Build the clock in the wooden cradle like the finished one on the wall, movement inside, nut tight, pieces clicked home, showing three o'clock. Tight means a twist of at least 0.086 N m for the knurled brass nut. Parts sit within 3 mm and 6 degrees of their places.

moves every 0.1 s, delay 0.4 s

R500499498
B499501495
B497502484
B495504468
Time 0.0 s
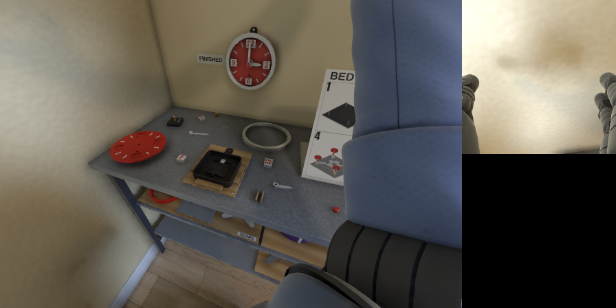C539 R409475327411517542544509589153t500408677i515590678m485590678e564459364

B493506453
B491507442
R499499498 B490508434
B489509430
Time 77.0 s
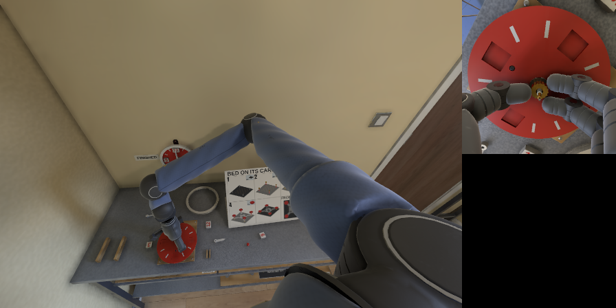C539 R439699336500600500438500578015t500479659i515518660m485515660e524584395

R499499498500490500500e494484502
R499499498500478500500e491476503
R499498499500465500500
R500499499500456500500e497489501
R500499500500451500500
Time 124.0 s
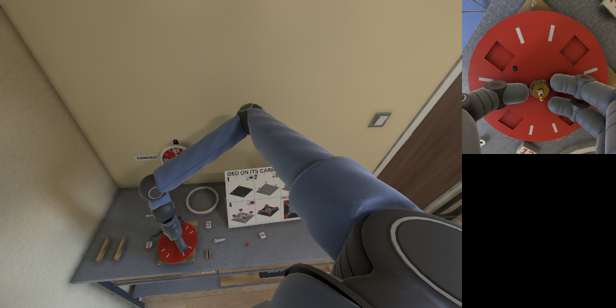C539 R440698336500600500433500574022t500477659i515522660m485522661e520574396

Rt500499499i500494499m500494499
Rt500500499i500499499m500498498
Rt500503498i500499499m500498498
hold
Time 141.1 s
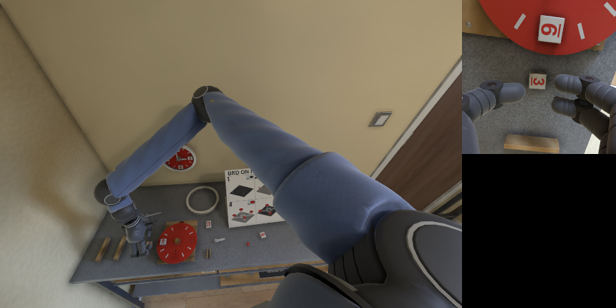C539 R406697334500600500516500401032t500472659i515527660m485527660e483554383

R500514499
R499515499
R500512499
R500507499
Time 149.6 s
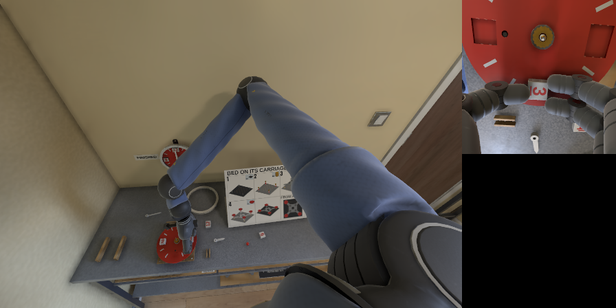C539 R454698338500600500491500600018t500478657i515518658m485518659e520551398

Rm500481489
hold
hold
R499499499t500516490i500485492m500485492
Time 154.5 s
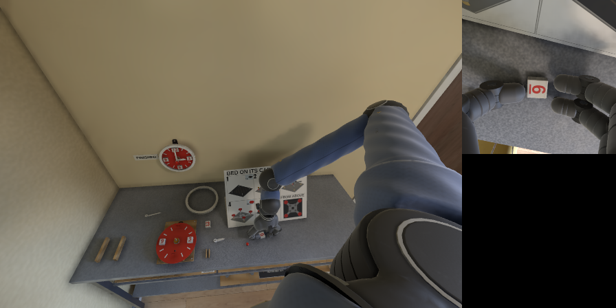C539 R539705346501600500595499531032t500472659i515526660m485526660e627563376

R499499499i500495500m500495500e507505495
Rt500503500i500495500m500495500
Rt500503500i500495500m500495500
Rt500503500i500495500m500495500
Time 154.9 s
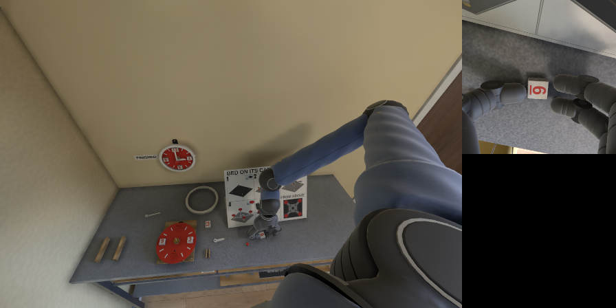C539 R539705346500600500595499531030t500473659i515526660m485526660e627563377

Rt500499499i500499500m500500499
Rt500502498i500498499m500498499
hold
Rt500504499i500498499m500497500
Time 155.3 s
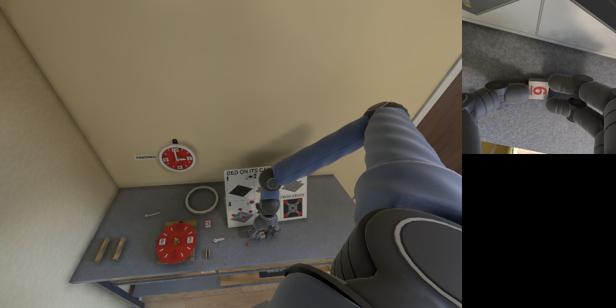C539 R539705346500600500595500531019t500478659i515519660m485519660e628564376

Rt500503499m500497499
Ri500498499
hold
hold
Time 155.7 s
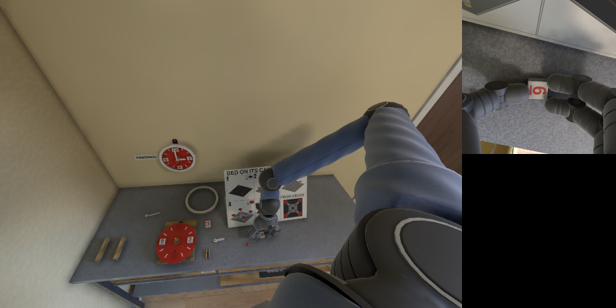C539 R539704346500600500595500531018t500478658i515518660m485518660e628564376

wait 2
R499498499e508504495
R499496499e510504494
R500492499e510502493
R499489499t500504498i500497499m500496498e510500494
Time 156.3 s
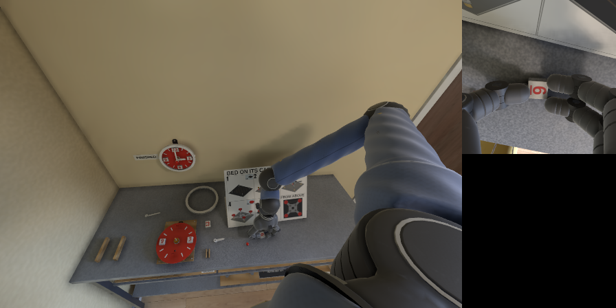C539 R539704346500600500595500531018t500478658i515518660m485518660e628564376

R494484499500498500500
R486479500500495500500
R471475502500490500500t500506498i500496499m500495498
R457475503500485500500
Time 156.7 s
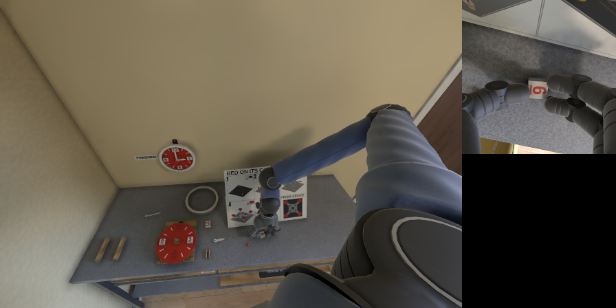C539 R539703346500600500595500531018t500478658i515518660m485518660e629565375

R445478503500481500500t500507497i500495498m500494497e443492533
R440482501500479499500e433493535
R438486497502478500500t500508496i500493497m500493497e428495531
R436489493504477502500e429497526
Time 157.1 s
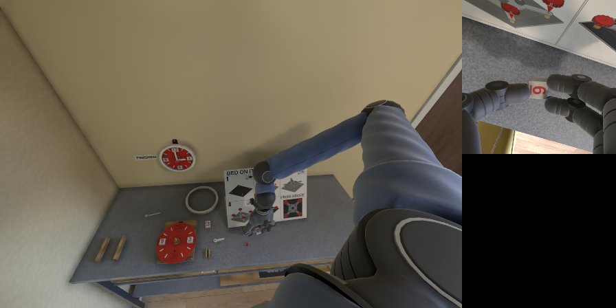C539 R530694347499600500591500541018t500478659i515518660m485518660e625564378

R437492489508476505500e433503519
R437494485513475508500e435509515
R438497480516475510500e434515511
R440498478515476511500e440518505
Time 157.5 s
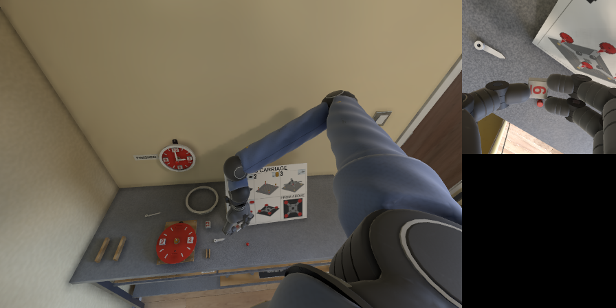C539 R508688347500600501577499564018t500478659i515518660m485518660e596561392

R441500474511476508500e442519501
R442502472507477504500e444518499
R443504470502477499500e442511495
R446509469497478493500e442505494
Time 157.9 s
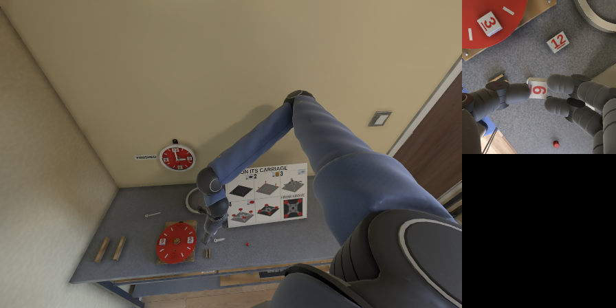C539 R478686341485597517546491588017t500478659i515518660m485518660e564563399

R453511471493481488500e440495491
R463513476491485485500e447494490
R476512484491491485500
R487508492492495487500
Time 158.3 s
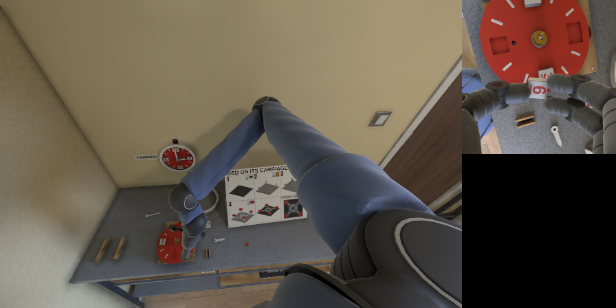C539 R454687329477596517513485598017t500478659i515518660m485518660e535569399

R496504497495498493500
hold
hold
R499499498
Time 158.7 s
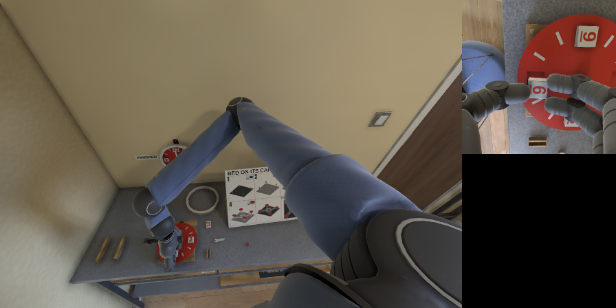C539 R442693321493600504493495600017t500478659i515518660m485518660e511567394

hold
hold
R500500499
R500501499
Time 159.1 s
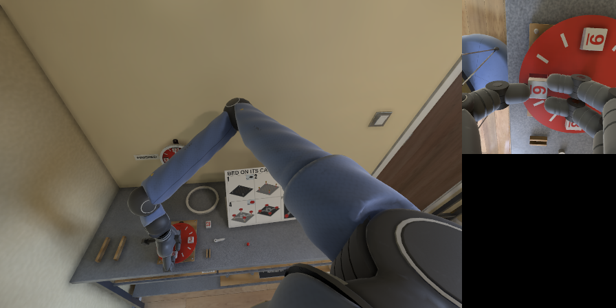C539 R440694320500600500491500600017t500478659i515518660m485518660e508568393

R500503499
R499506499
R499506499
R499504499
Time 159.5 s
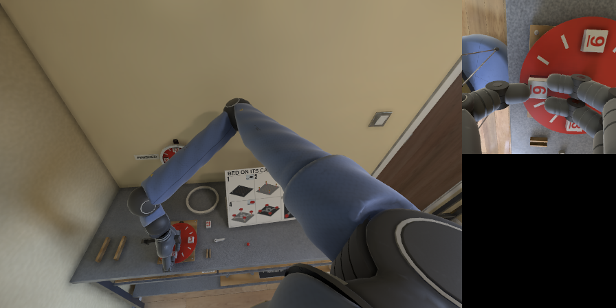C539 R440694320500600500491500600017t500478659i515518660m485518660e508568393

hold
R500500499
hold
hold
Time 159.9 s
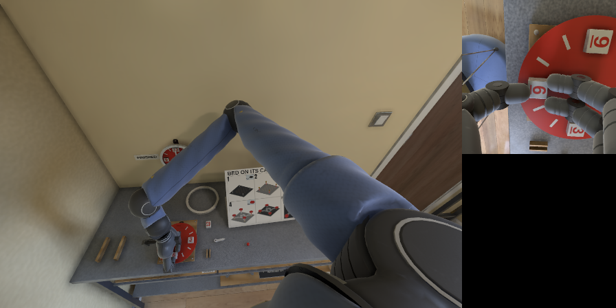C539 R440697320500600500491500600017t500478659i515518660m485518660e508570393

R499501499t500510495i500492496m500491495
R499503499t500516491i500487493m500486492
R500505499t500521488i500483491m500482490
R500508499t500521487
R500511499
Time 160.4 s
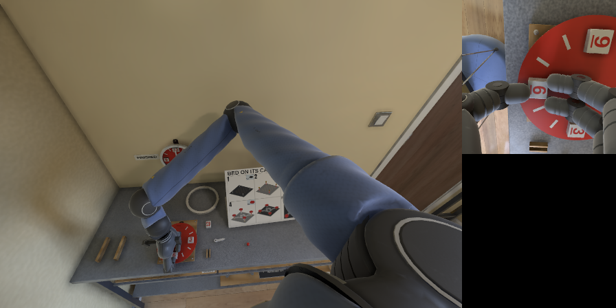C539 R440697320499600500491500600017t500478659i515518660m485518660e508570393

R499513500t500522487i500482491m500482491
R499515499
R500517499
R500517499
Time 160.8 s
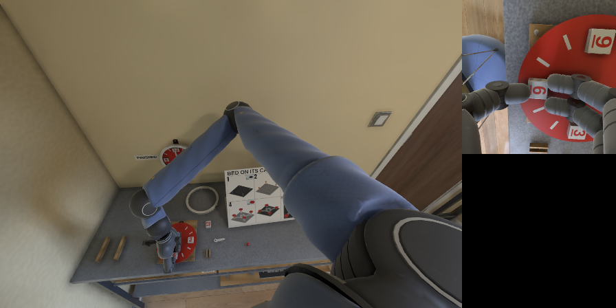C539 R440698320499600500491500600018t500478659i515518660m485518660e508571393

R500516499
R500511499
R500506499
R500501499
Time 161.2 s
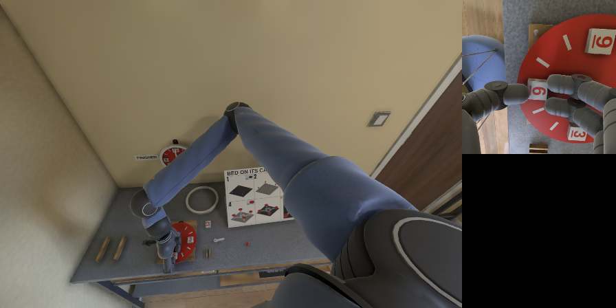C539 R439698321499600500491500600018t500478657i515518658m485518658e508572394

R500497499
R499497499
R499497499
hold
hold
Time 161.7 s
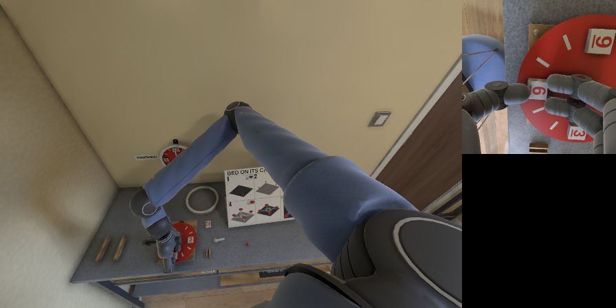C539 R440698321499600500491500600018t500478658i515518659m485518660e508571393

hold
Rt500511494i500490495m500490495
R500500498t500499500i500499500m500499500
Rt500498500i500502500m500502500
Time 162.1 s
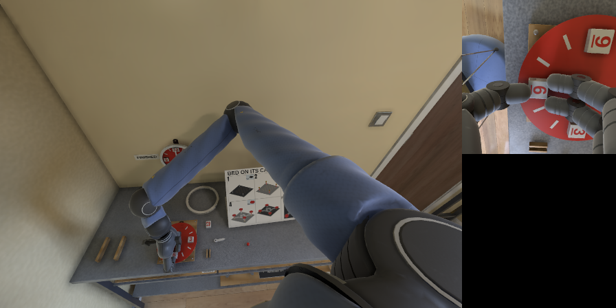C539 R440697320500600500491500600017t500479659i515518661m485518661e508571393

Rt500497500i500503500m500503500
Rt500496500i500505500m500505500
Rt500494500i500507500m500507500
Rt500496499i500505499m500505499
hold
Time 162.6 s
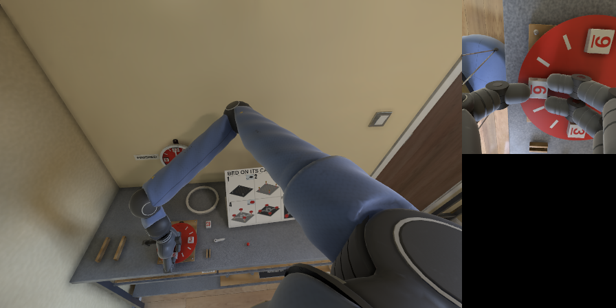C539 R440697320499600500491500600019t500478659i515519661m485519661e508571393

hold
R500496499501500501500t500496500i500504500m500504500
R501492500503500504500t500495500i500505500m500505500
R505486504506500509500
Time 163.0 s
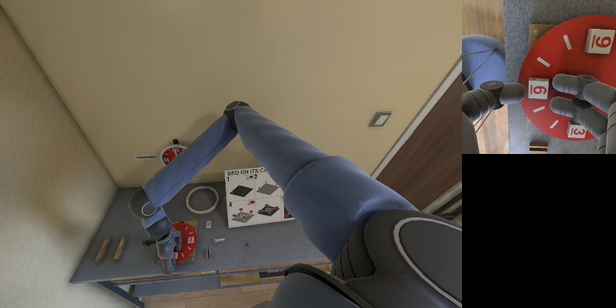C539 R440697320499600500491500600031t500472658i515526660m485525660e508571393

R512481510509499514500
R523481522513499517500e549490513
R532484533515499517500
R538490541514499511500
R540498545510500505500
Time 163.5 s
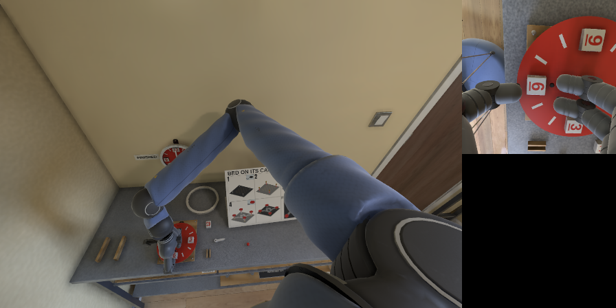C539 R441694321493600504491495600040t500468658i515530660m485530660e511569394

R539505546504500497500
R537511544498500491500e564491501
R529515538492499488500e546489498
R522518530488499487500e529492497
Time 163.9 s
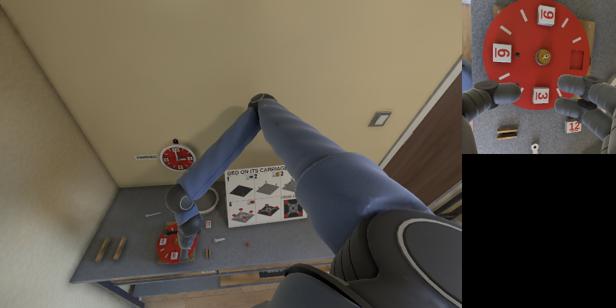C539 R451688333473594520493477597041t500467658i515531660m485531660e535566399

R512515518488500488500
R504509509490500491500
R501505502494500494500
hold
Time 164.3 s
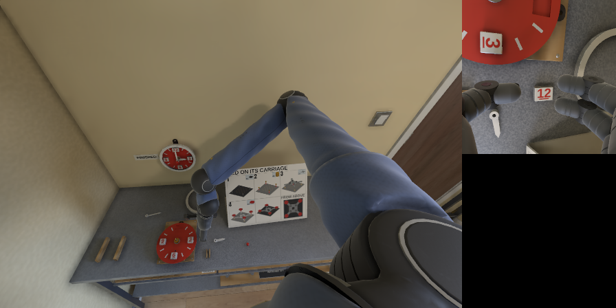C539 R467692354480596521490477597041t500467658i515531660m485531660e560563400

hold
R500499498500500500500
hold
R500501499
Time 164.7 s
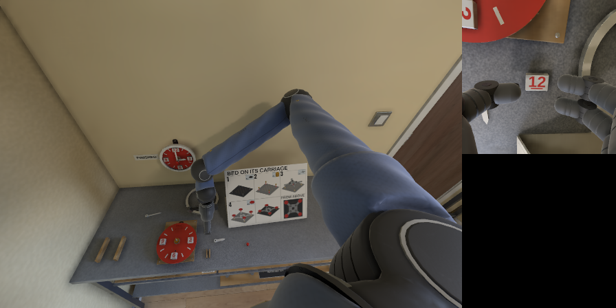C539 R471698359493600506487493599041t500467658i515531660m485531660e561562399

R499506499
R499511499500499501500
R500514500
R500513500
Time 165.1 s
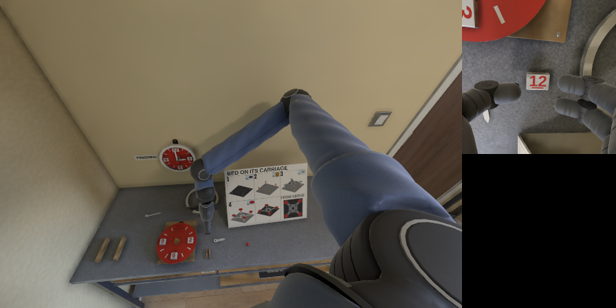C539 R471698359494600506487493599041t500467658i515531660m485531660e561562400

R500509499
R499504498500500500500
hold
hold
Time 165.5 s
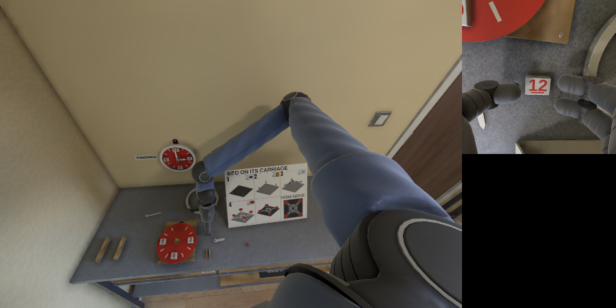C539 R472702360493600506486493599041t500467658i515531660m485531660e561565399

hold
Rt500507500i500495500m500495500
R501499500
Ri500495500m500495500
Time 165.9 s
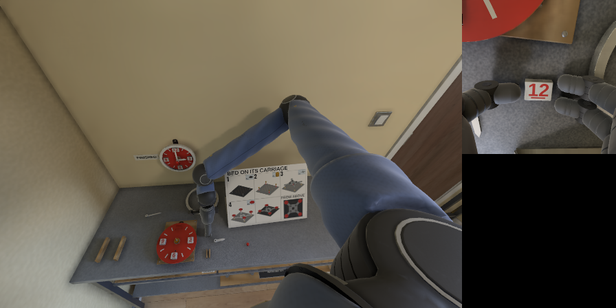C539 R471705359493600505486494599041t500467658i515531660m485531660e561567399

Ri500495500m500495500
Rt500501500i500495500m500495500
Rt500497500i500499500m500499500
Rt500501499i500499499m500499499
hold
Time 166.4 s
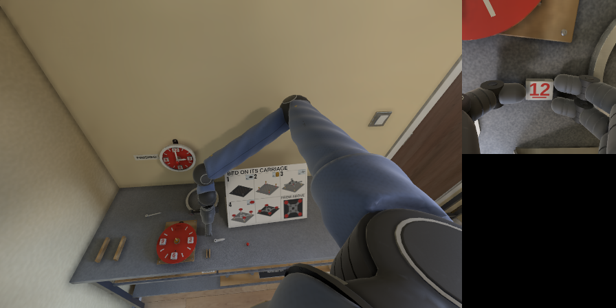C539 R472705360493600505486494599031t500473658i515527660m485527660e562567399

Rt500504499i500497499m500497499
hold
R499498499
R499497499
R500495499
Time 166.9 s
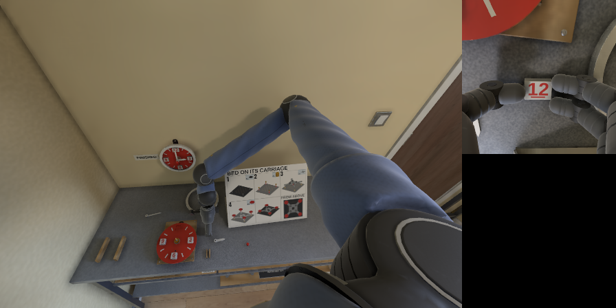C539 R472705360493600505486494599029t500473658i515524660m485524660e562567399

R500493498502500501500t500503499i500497499m500497499
R499489498504501503500
R497484497506504506500t500504499i500496499m500496499
R494481496508510508500
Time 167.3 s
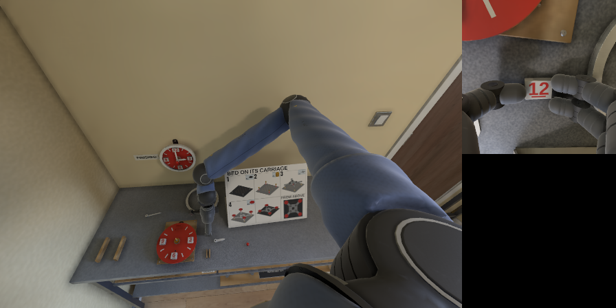C539 R472705360493600505486494599027t500473658i515523660m485523660e561567399

R486479494505521508500t500506498i500495498m500495498
R477478493500530507500
R472482493497535506500t500507497i500494498m500494498e472504501
R471487492495538505500
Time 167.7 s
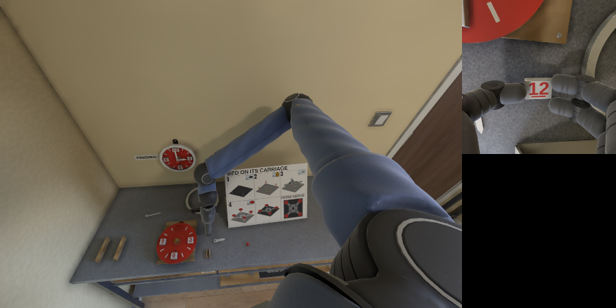C539 R471701359489599511489488599027t500474658i515522660m485523660e564566399

R471492491494540505500t500508496i500493497m500493497
R470494492495541505500
R470497491495541504500
R468499491494542504500e461503497
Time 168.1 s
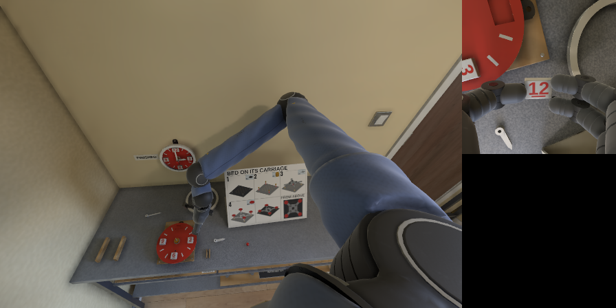C539 R462692358484597518530487595027t500474659i515522660m485523660e556565400

R469504491493540501500e449485495
R472508493493537497500e449482495
R479509494493528494500e459489494
R488508496493517492500e468489494
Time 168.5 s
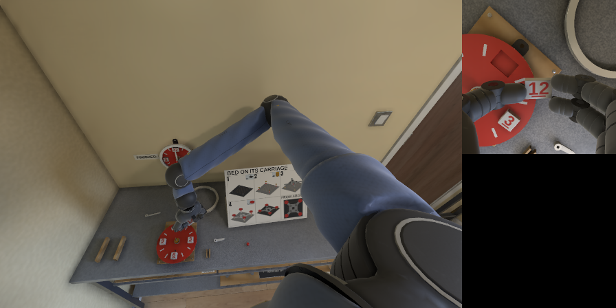C539 R450690354489598518579498562027t500474658i515522661m485523661e540568399

R494504498495509494500e480491496
Re494497499
hold
hold
